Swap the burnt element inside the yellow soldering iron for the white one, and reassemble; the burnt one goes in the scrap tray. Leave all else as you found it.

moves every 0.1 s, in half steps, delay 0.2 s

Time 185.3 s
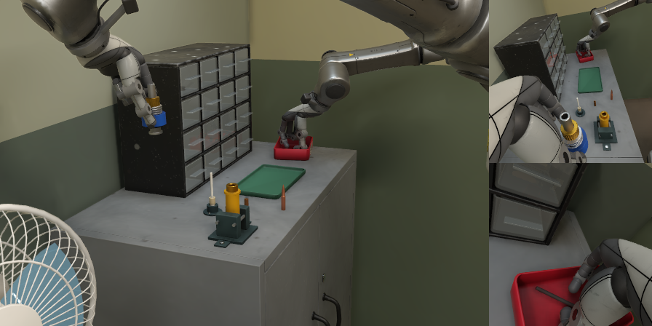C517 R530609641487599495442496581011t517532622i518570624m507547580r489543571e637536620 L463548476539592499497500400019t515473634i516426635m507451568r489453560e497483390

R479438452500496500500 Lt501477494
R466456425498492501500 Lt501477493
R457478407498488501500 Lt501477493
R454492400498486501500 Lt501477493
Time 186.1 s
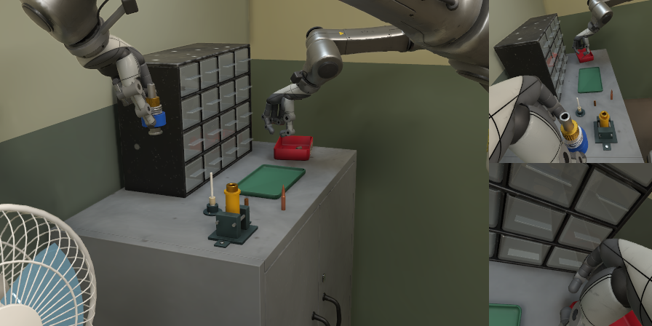C517 R516593613486599493432496573011t517532622i518570624m507547580r489543571e625533618 L463548476539592499497500400019t515473634i516426635m507451568r489453560e498483390

R454492400496480502500 Lt500477493
R455492402497480504500 Lt500477493
R454492400499480503500 Lt500477493
R456492399498480501500 Lt500477494
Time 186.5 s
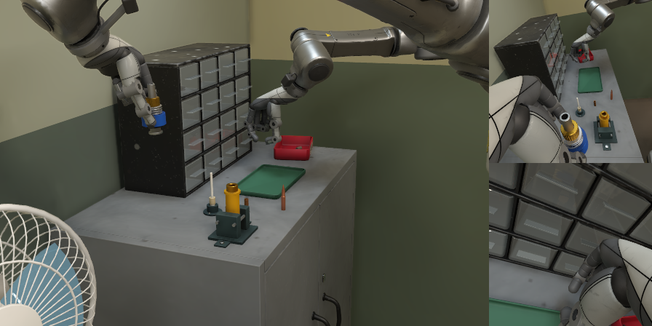C517 R507592594487599489423496564011t517532622i518570624m507547580r489543571e615535616 L463548476539592499497500400019t515474634i516426635m507451568r489453560e498483390

R454492400496482502500 Lt500477494
R455498402497482504500 Lt500477494
R456502401499482503500 Lt500477493
R461520406498484501500e440528454 Lt500477493
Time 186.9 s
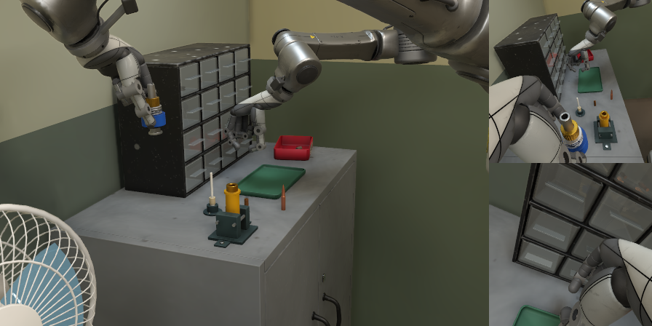C517 R496591572487598486415496552011t517532622i518570624m507547580r489543571e601537609 L463548476539592499497500400019t515474634i516426635m507451568r489453560e498483390

R464542413496486502500 Lt500477493
R472552425497488504500 Lt500477494
R478548437499492503500 Lt500477494
R484532452 Lt500477494
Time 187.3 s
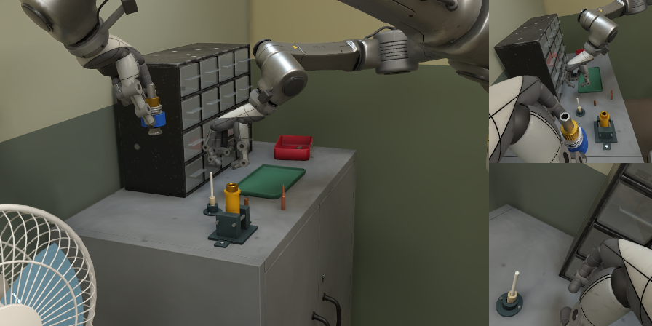C517 R487596551489598483409497541011t517532622i518570624m507547580r489543571e588542600 L463548476539592499497500400019t515473634i516426635m507451568r489453560e498483390

R490516465 Lt500477493
R497504479 Lt500477493
R501500493 Lt500477493
Lt500477494
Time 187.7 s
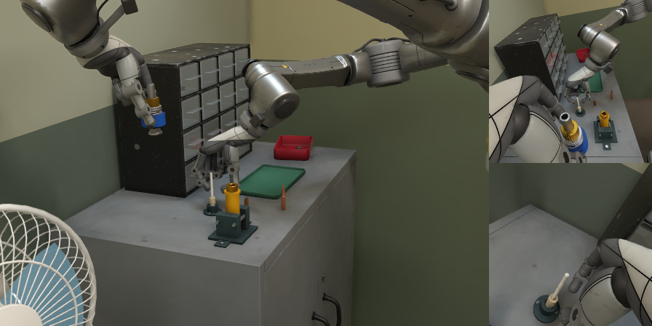C517 R482604539489598482407496538011t517532622i518570624m507547580r489543571e581547592 L463548476539592499497500400019t515474634i516426635m507451568r489453560e498483390

Lt500477494
Lt500477494
Lt500477493
Lt500477493
Lt500477493
Lt500477494
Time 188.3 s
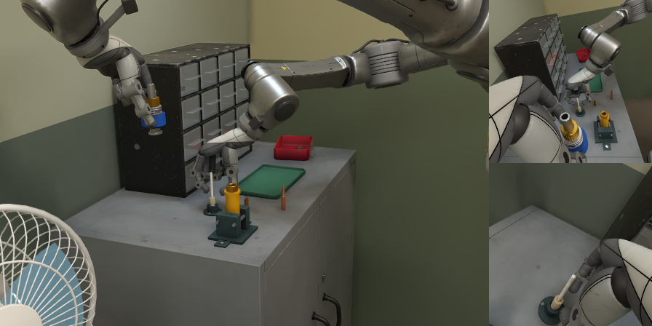C517 R482604539488598482408496538011t517532622i518570624m507547580r489543571e581547592 L463548476539592499497500400019t515474634i516426635m507451568r489453560e498483390

Lt500477494
Lt500477494
Lt500477493
Rt500502500i500498500 Lt500477493
R501498493t501504500i501495500 Lt500477493
R497498486t501504500 Lt500477494
R497498486t501504500i501495500 Lt500477494
R497498490t501504500i500495500 Lt500477494
Rt501504500i500495500 Lt500477493
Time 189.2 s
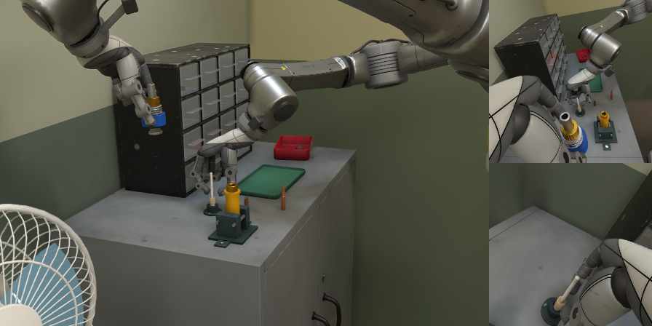C517 R481604537488598482407496538005t517535622i519566624m507547580r489543571e580547591 L463548476539592499497500400019t515473634i516426635m507451568r489453560e498483390

Rt501504501i500495500 Lt500477493
Rt501504501i501494500 Lt500477493
Rt501505500i501494499 Lt500477494
Rt500502499i500498499 Lt500477494
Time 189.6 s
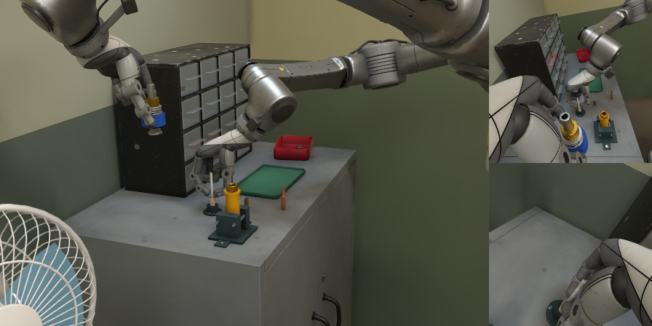C517 R481604536488598482408496538000t518540623i519560624m507547580r489543571e579547590 L463548476539592499497500400019t515473634i516426635m507451568r489453560e498483390

R504494498t500504498i500497497m500500499 Lt500477494
R504486498t501507497i501494496m500500497r500501497 Lt500477493
R503474501t501508497i502492496m500500496r500500497 Lt500477493
R503464501r500500497 Lt500477493
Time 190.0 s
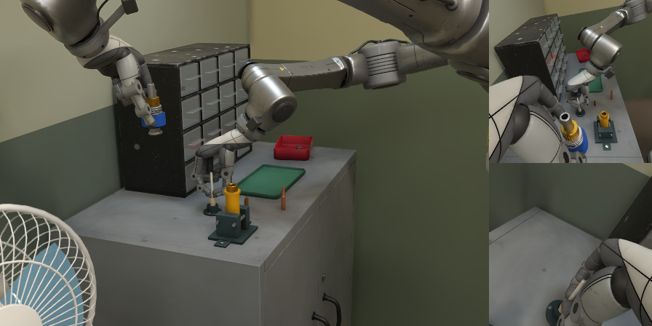C517 R481604536488598482408496538000t518541623i519559624m507547580r489543571e579547590 L463548476539592499497500400019t515474634i516426635m507451568r489453560e498483390

R504452500t501507497m500500497r500500497 Lt500477494
R504436500t500507497i500493496m500500497r500500497e492474502 Lt500477494
R504420498t501507497m500500497r500500497 Lt500477494
R508408485t501507498m500500497r500501497 Lt500477493
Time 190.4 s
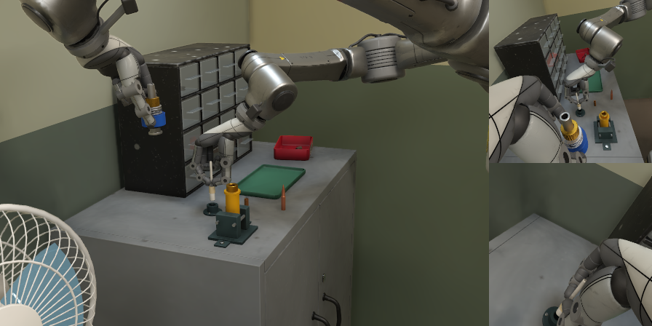C517 R481595536488598482408496538000t518542622i521558624m507547575r489544566e579541592 L463548476539592499497500400019t515473634i516426635m507451568r489453560e498483390

R516408468 Lt500477493
R527424445i501493497m500500497r500501497 Lt500477493
R535448425 Lt499477494
R540472412t501508497m500501497r500501498e468490467 Lt499477494
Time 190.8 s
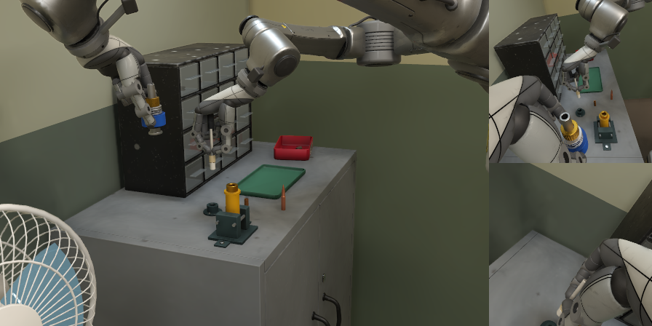C517 R483576531488598482408495538000t518542622i519558623m507547572r489545563e576531591 L463548476539592499497500400019t515473634i516426635m507451568r489453560e498483390

R537494411e467506460 Lt499477494
R530516430 Lt499477493
R524528453 Lt499477493
R515530477 Lt499477493
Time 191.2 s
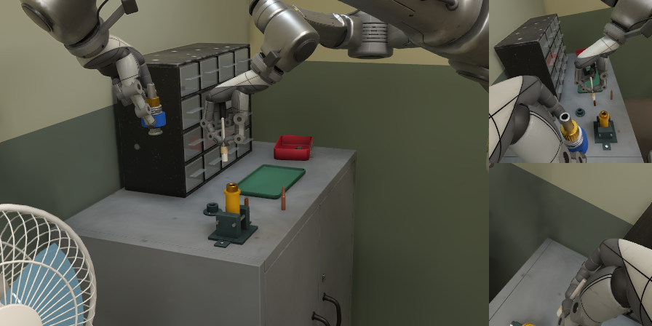C517 R489572515488598482408495538000t518542622i519558624m507548568r489545561e571529586 L463548476539592499497500400019t515474634i516426635m507451568r489453560e497482390

R507524492 Lt499477494
R504512500 Lt499477494
Lt499477494
R503498501 Lt499477493
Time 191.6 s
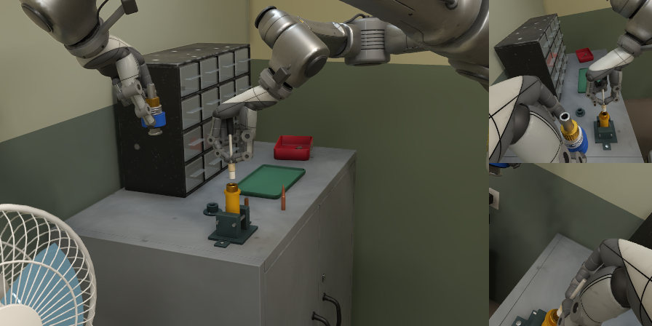C517 R492578508488598482408496538000t518542622i519558624m507548568r489546561e569533582 L463548476539592499497500400019t515473634i516426635m507451568r489453560e497482390

Lt499477493
Lt499477493
Lt499477494
R503502501 Lt499477494
R502508499 Lt499477494
R502512499 Lt499477493
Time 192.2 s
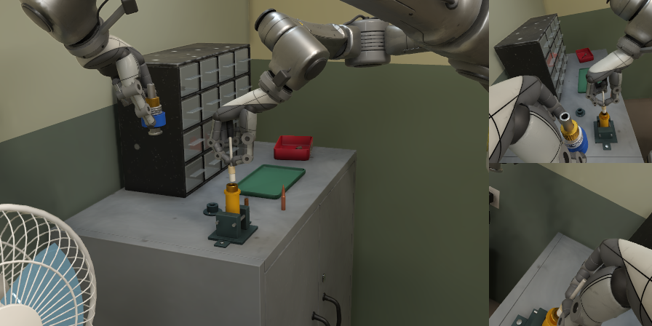C517 R492578508488598482408496538000t518542622i519558624m507548568r489546561e569533582 L463548476539592499497500400019t515474634i516426635m507451568r489453560e497482390

R503512501 Lt499477493
R504512500t500507497m500501499r500501500 Lt499477493
R504512500 Lt499477494
R503518501 Lt499477494
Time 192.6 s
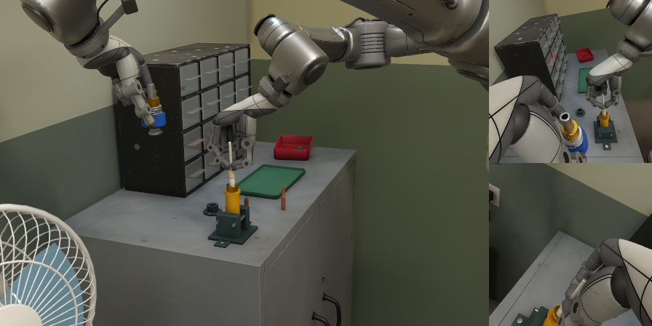C517 R492581508488598482408496538000t518542622i519558624m507548568r489546561e569534582 L463548476539592499497500400019t515474634i516426635m507451568r489453560e497482390

R503522501 Lt499477494
R503524501 Lt499477493
R503528501 Lt499477493
R503532501 Lt499477493
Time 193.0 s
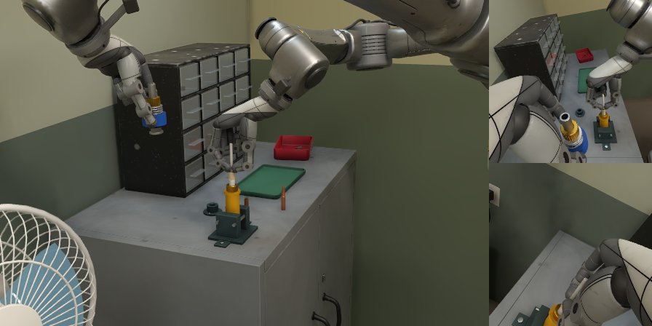C517 R492582508488598482407495538000t518541621i520557622m507549567r489547561e569535582 L463548476539592499497500400019t515474634i516426635m507451568r489453560e497482390

R503536501501500497500 Lt499477494
R503536501 Lt499477494
Lt499477494
Lt499477493
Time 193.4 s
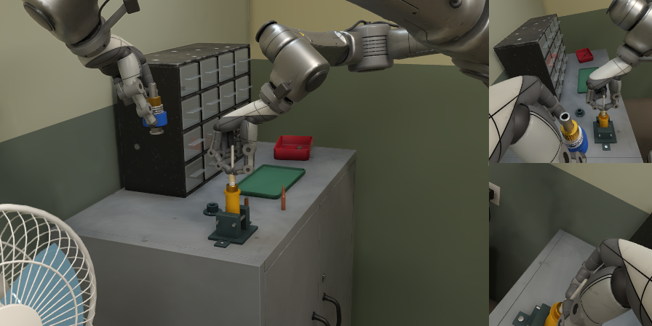C517 R492584508488598482407495538000t518541620i520557621m507549567r489547561e569536582 L463548476539592499497500400019t515473634i516426635m507451568r489453560e497482390

Lt499477493
Rt501508499i501495499 Lt499477493
R502520499t500503500i500498500 Lt499477494
R502512499t500499500i500499500 Lt499477494
R502504499i500501500 Lt499477494
R502498499t500499500 Lt499477493
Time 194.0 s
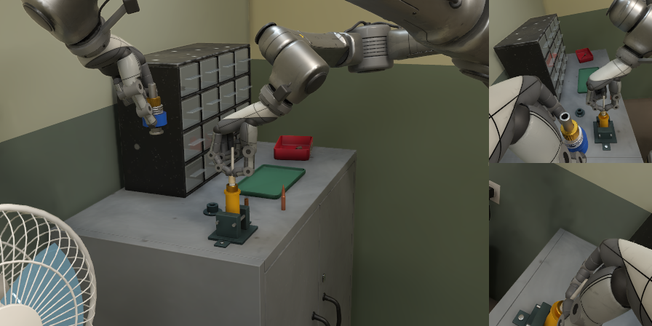C517 R492584508488598483407496538000t518541620i520557621m507549567r489547561e569536582 L463548476539592499497500400019t515474634i516426635m507451568r489453560e497482390

R504488500t500499501i500502501 Lt499477493
R506476499t500499501i500503501e497494499 Lt499477493
R506458499t499494501i499507501m500499502r500499502e495484498 Lt499477494
R504440500t498490501i498512501m500499506r500498505e493470499 Lt499477494
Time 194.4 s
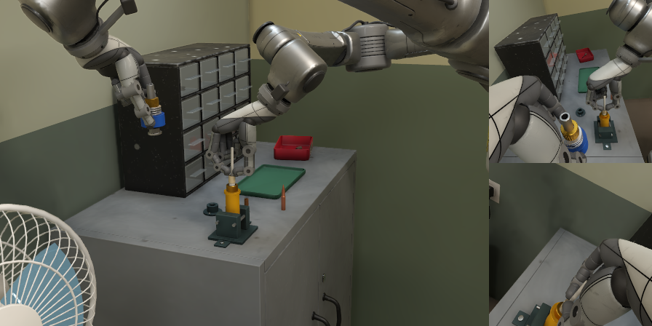C517 R492584508489598483407496538000t518538620i520558621m507549567r489547561e569535582 L462548476539592499497500400019t515474634i516426635m507451568r489453560e497482390

R505430511i498511501m500499506r500499506e498462505 Lt499477494
R510432526t499495501m500500507r500499506e508462516 Lt499477493
R515468548t500499501m500500506r500499505e526486534 Lt499477493
R520522573i500502501m500500506r500499504e548524552 Lt499477493
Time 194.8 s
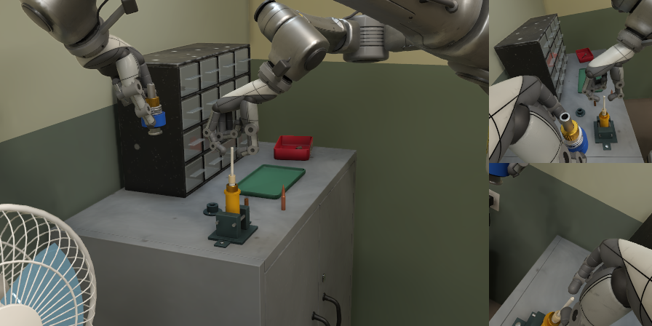C517 R492571510489598483407496538014t516529621i518571623m507548573r489545566e569527584 L463548476539592499497500400019t515474634i516426635m507451568r489453560e498482390

R522556587 Lt499477493
R523564589 Lt499477494
R521564581 Lt499477494
R520566573 Lt499477494
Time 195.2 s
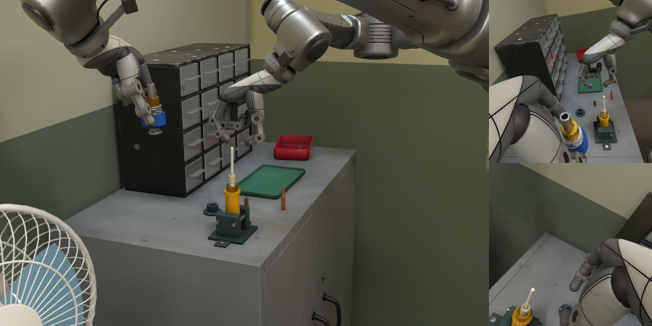C517 R496576525489598483407496538015t516529622i518573624m507547580r489544571e581533596 L463548476539592499497500400019t515473634i516426635m507451568r489453560e497482390

R515568555 Lt499477493
R511568537 Lt499477493
R508568521 Lt499477493
R504566509 Lt498477493
